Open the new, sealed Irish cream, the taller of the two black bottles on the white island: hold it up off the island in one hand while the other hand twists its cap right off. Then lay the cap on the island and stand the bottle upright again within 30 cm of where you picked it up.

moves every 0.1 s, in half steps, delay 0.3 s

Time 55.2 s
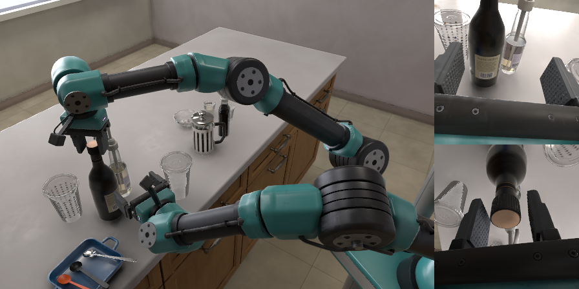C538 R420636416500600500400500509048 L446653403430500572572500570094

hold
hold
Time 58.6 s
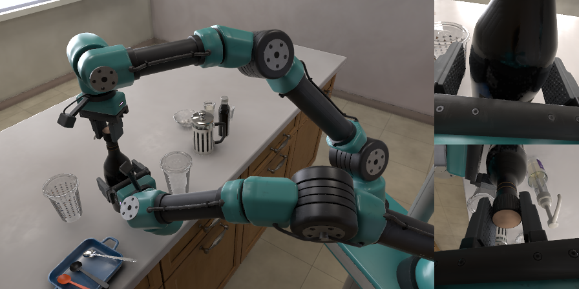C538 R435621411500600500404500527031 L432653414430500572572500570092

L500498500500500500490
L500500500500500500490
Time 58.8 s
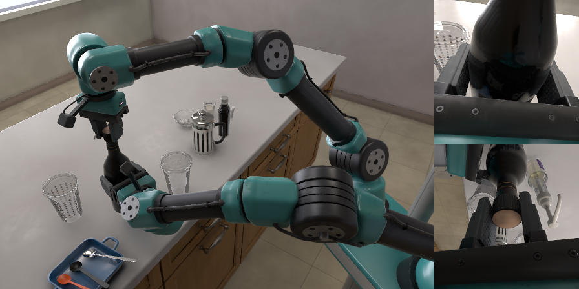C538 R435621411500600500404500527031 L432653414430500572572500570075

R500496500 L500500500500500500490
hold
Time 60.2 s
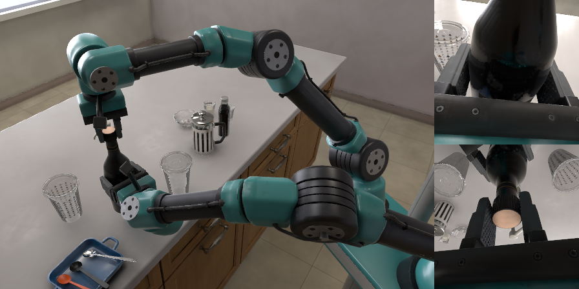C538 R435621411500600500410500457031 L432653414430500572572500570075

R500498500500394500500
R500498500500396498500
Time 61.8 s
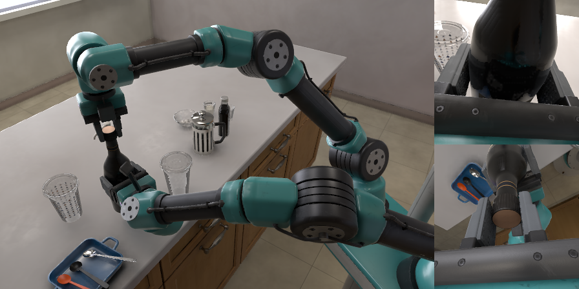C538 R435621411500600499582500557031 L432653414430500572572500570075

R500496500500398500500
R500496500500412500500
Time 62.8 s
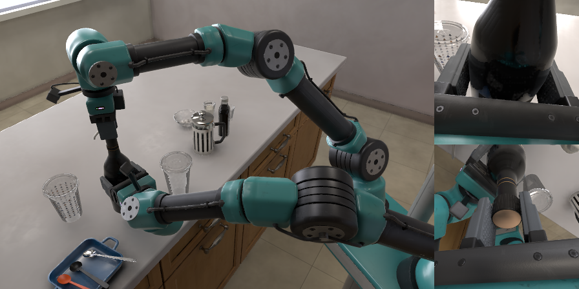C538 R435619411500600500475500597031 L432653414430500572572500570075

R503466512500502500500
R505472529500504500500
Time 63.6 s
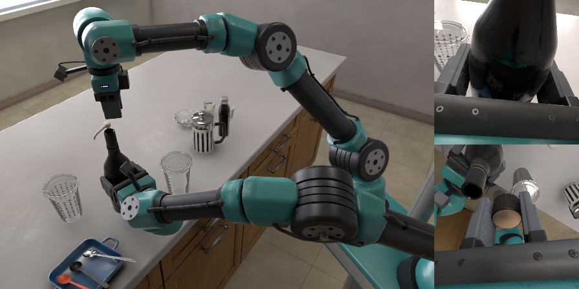C538 R436612424500600500482500598031 L432653415430500572572500570075

R514556586502512500500
R513564576502512500500
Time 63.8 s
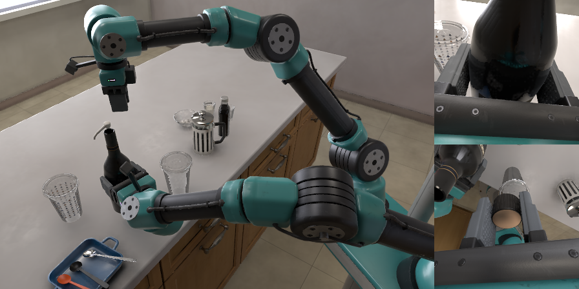C538 R438614435500600499486501599031 L432653414430500572572500570075

R510574566500510500500
R509582560500512500500
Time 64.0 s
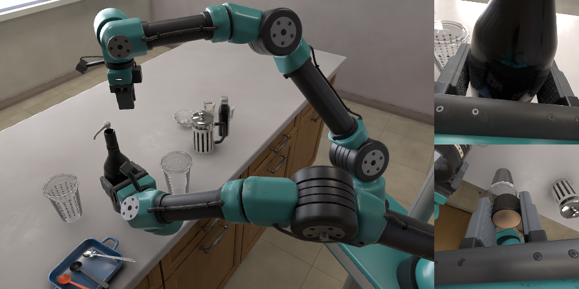C538 R439619445500600500490500600031 L432653414430500572572500570075

R506590549500512500500
R505590539500510500500
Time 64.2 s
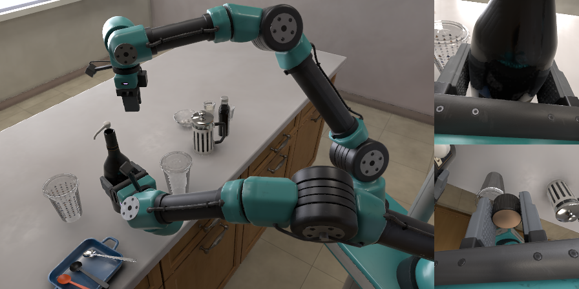C538 R440625451500600500494500600031 L432653414430500572572500570075

R506598533500512500500
R505600527502512500500
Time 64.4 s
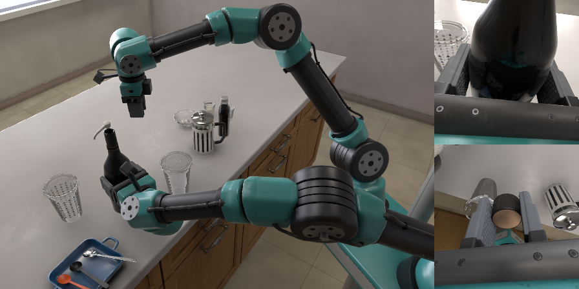C538 R441637459500600500500500600031 L432653414430500572572500570075

R504598519502510500500
R502602514500512500500
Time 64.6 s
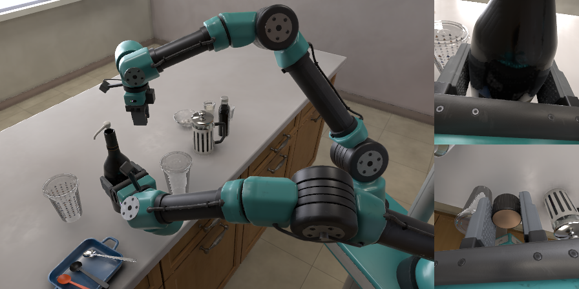C538 R441644463500600500502500600031 L432653414430500572572500570075

R503602512500512500500
R501600508500510500500
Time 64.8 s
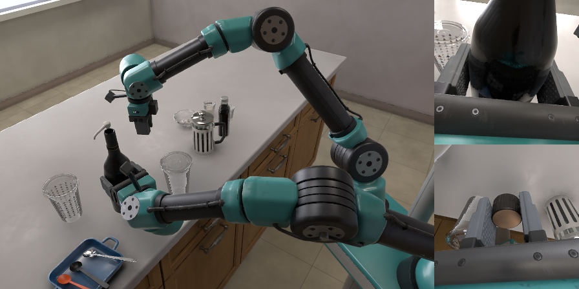C538 R442658466500600500508500600031 L432653414430500572572500570075

R501592504500508502500
R500584502500506502500
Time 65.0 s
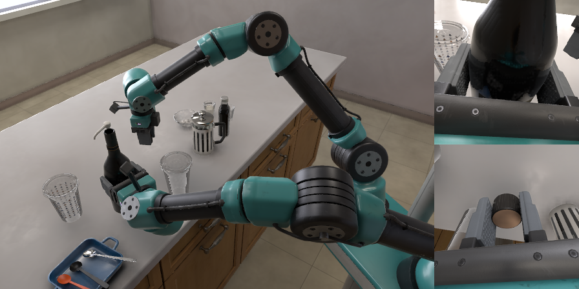C538 R442669468501600500513500599031 L432653414430500572572500570075

R500570502
R500550500
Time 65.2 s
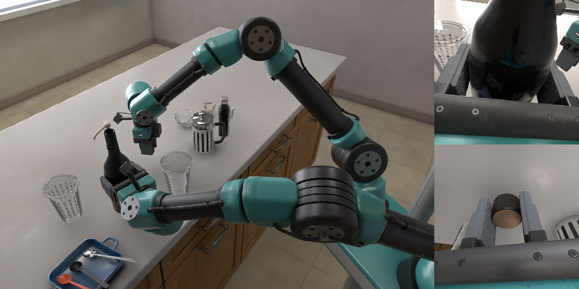C538 R442678468501600500516500599031 L432653414430500572572500570075

R500530498
R500518500
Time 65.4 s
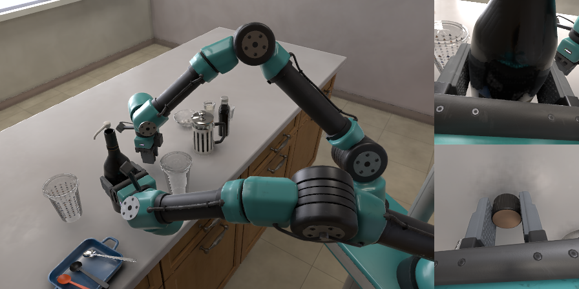C538 R442687469500600500518500598031 L432653414430500572572500570075

hold
hold
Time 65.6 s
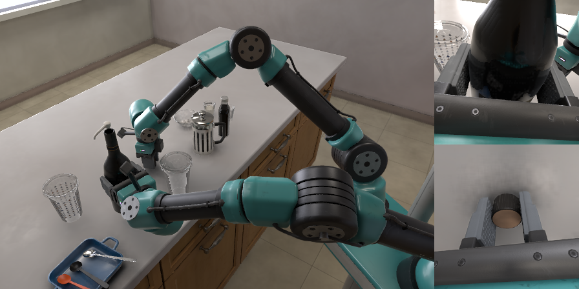C538 R442693469500600500518500598031 L432653414430500572572500570075

R500494500
hold
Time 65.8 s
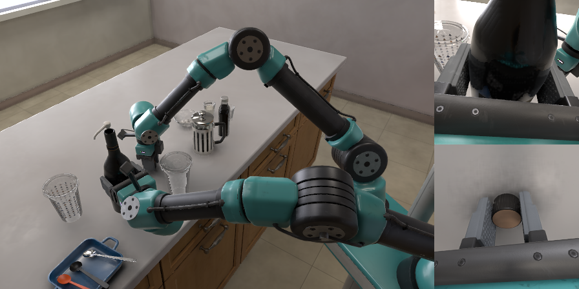C538 R442695469500600500518500598031 L432653414430500572572500570075

hold
hold
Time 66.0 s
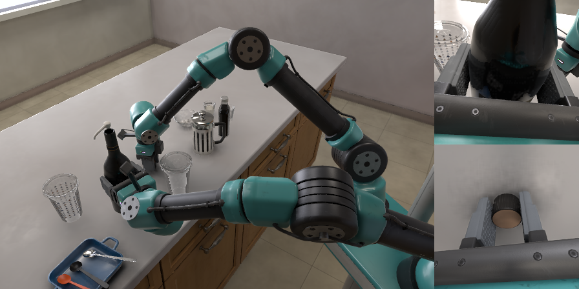C538 R442695469500600500518500598031 L432653414430500572572500570075

hold
hold
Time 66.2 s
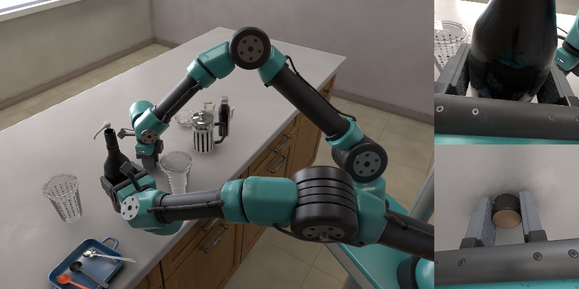C538 R442694469500600500518500598031 L432653414430500572572500570075

R500494500
hold
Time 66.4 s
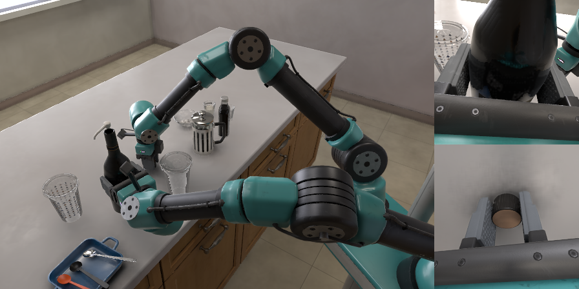C538 R442694469500600500518500598031 L432653414430500572572500570075

hold
hold
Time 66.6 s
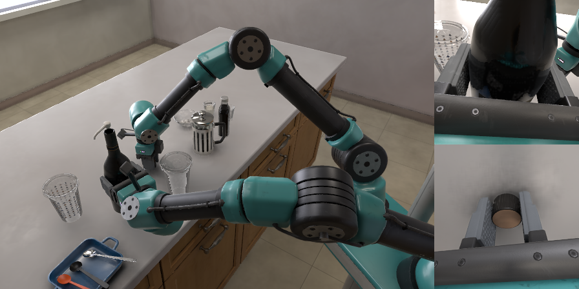C538 R442694469500600500518500598031 L432653414430500572572500570075

R502508500500500500519 L500500500
R502518500 L500504500
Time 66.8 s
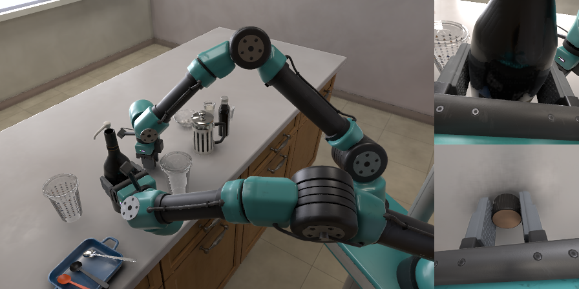C538 R442694469500600500518500598031 L432653414430500572572500570075

R500514500 L500508500
R500502500 L500510500
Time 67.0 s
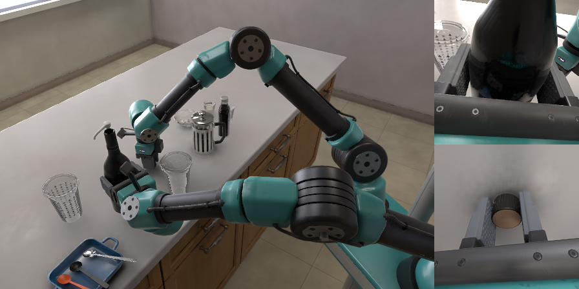C538 R442694469500600500518500598031 L432653414430500572572500570075

R500484502 L500514500
R500468500 L500518500
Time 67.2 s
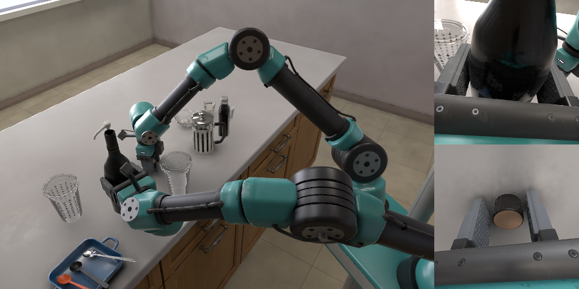C538 R442696469500600500518500598049 L432654414430500572572500570075

R500448500501500504500 L500522498
R500434500501500510500 L500524498
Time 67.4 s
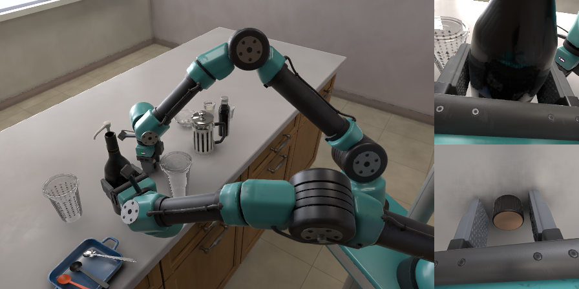C538 R442695469500600500518500598050 L432656414430500572572500570075

R500424500502500518500 L502526500
R500422500503500523500 L500526500
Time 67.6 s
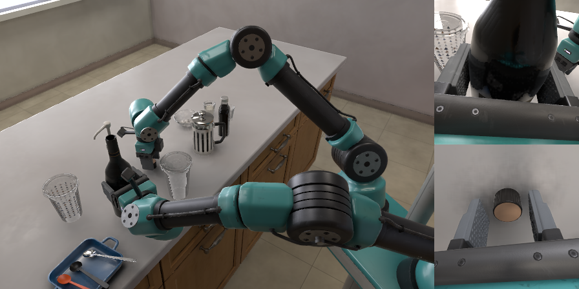C538 R442691469500600500518500598050 L432658415430500572572500570075

R504420499505500525500 L500520500
R506420499505500527500 L500518498
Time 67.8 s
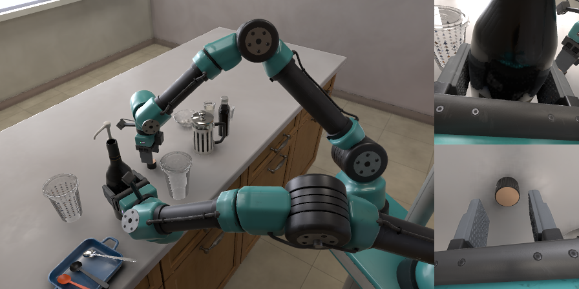C538 R442683469494600500518501598050 L432662414430500572572500570075

R510428499503500527500 L500512500
R510438499503500525500 L500512500
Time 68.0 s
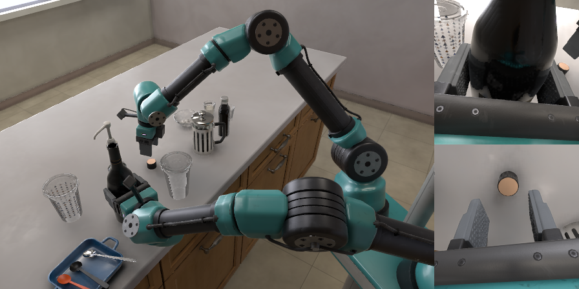C538 R442675469485599502518501598050 L432665414430500572572500570075

R510448499504500519500 L502506500
R508466497503500512500 L500504500
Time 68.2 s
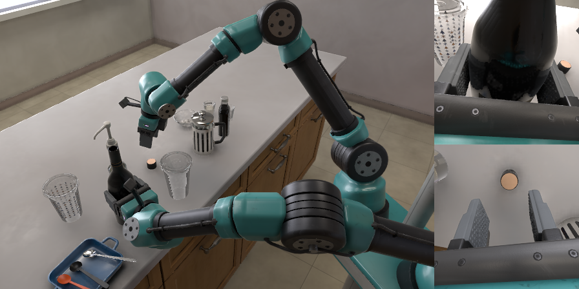C538 R443666469475597503518501598050 L432667414430500572572500570075

R504480499
R500494500500500502500
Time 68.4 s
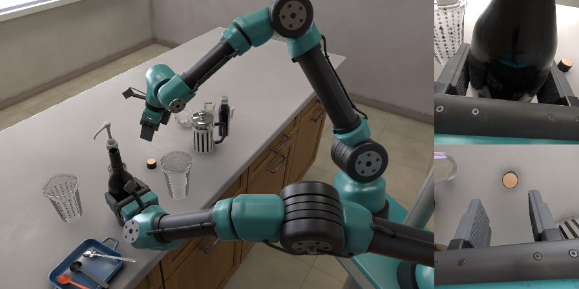C538 R444659468467594504518502598050 L432668414430500572572500570075

hold
hold
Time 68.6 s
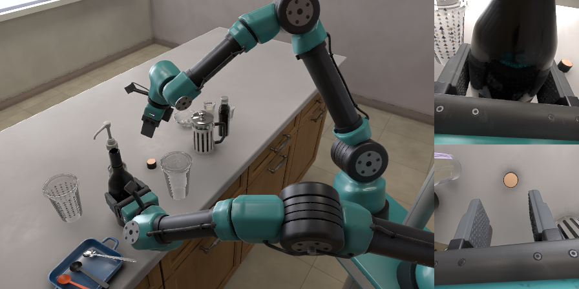C538 R445657468464593505518502598050 L432668414430499572572500570075

L500504500500500498519
hold
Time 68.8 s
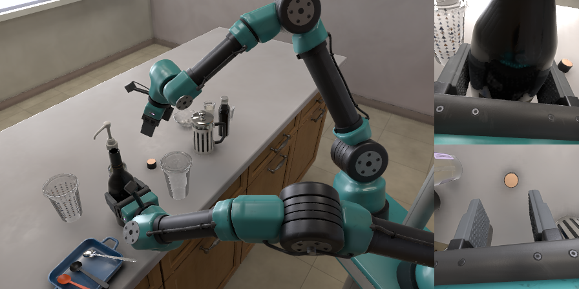C538 R445656468463593505518502598050 L432668414430499572572500570075

hold
hold
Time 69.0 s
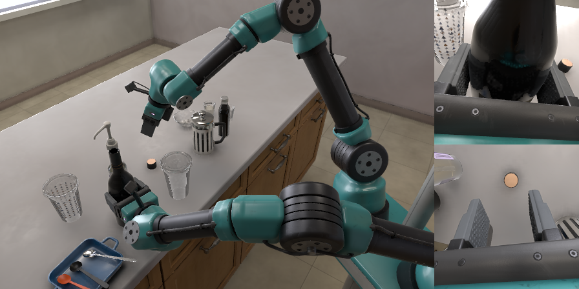C538 R445656468463593505518502598050 L432668414430500572572500570075

L502500498
L509500491
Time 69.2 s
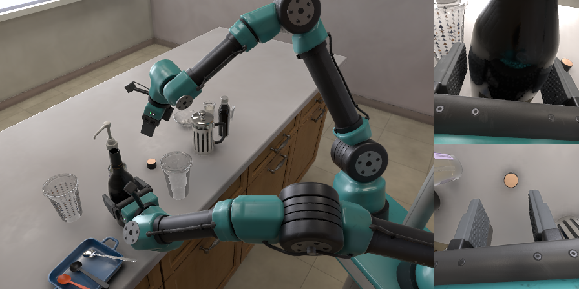C538 R445656468463593505518502598050 L432668414430500572572500570092

L519498480
L530498467
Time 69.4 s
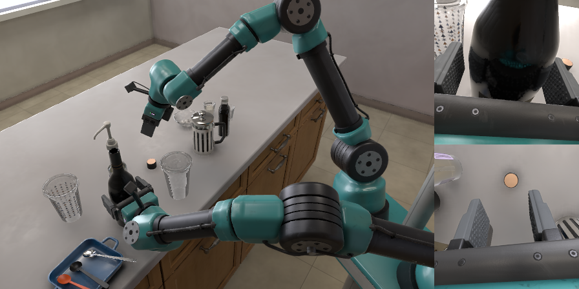C538 R445656468463593505518502598050 L432668414430500572572500570094

L539496458
L546490451
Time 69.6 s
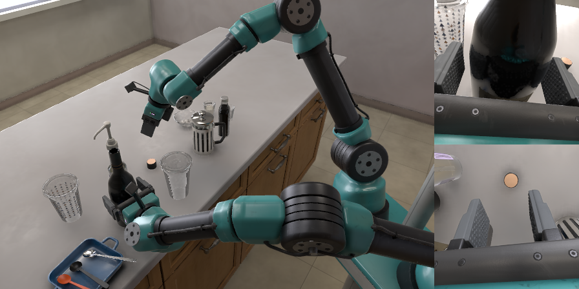C538 R445656468463593505518502598050 L433668414430500572572500570094

L549482448
L546476451
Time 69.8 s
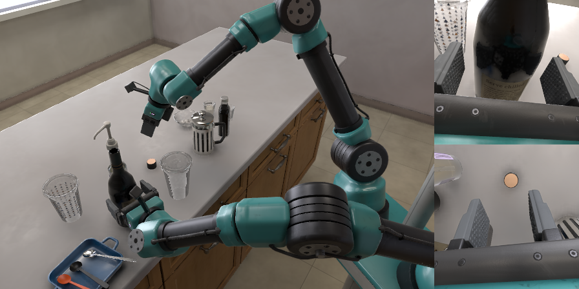C538 R445656468463593505518502598050 L436668410430500572572500570094

L540474457
L530476469
